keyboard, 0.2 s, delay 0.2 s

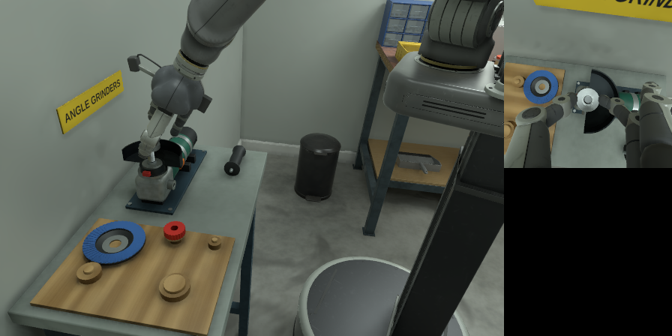R -195 357 656, -48 88 3, 8 1 100, 35, tips 0 -31 175, 30 103 173, 0 28 177, -30 95 176. Camera 512, 2 53 85, 100 -4 0

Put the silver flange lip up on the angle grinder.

> f1 x15
